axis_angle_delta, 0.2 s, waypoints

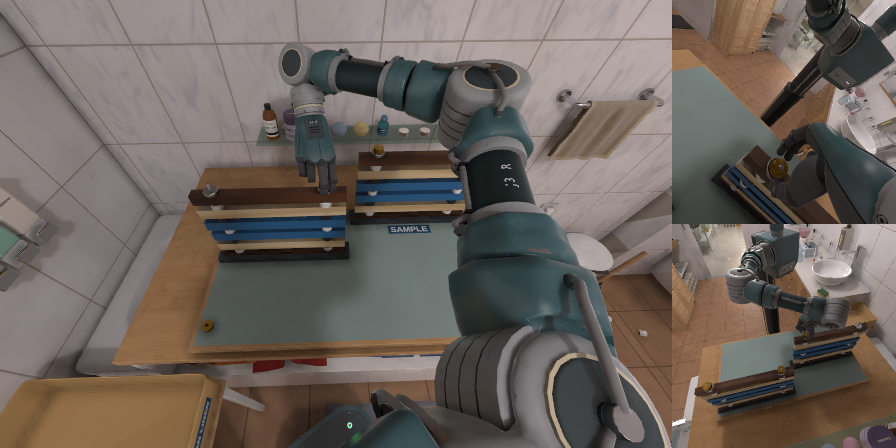R 506 -256 1147, 0 0 -100, -94 34 0, 35, tips 15 22 125, 24 71 125, 7 71 125, -9 40 66, -21 39 59. Base. Head -32 50. Camera 120 -46 1519, 55 -34 -76, -53 -85 0

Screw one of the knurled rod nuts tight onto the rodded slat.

position: 0.0 0.0 -0.1; gripper: 3.5; thumb: 0.0 0.0 0.0; index: 0.0 -0.1 0.0; middle: 0.0 0.0 0.0; ring: 0.0 0.0 0.0; little: 0.0 0.0 -0.1
base: 0.0 -0.1 0.0
head: 0.3 0.1
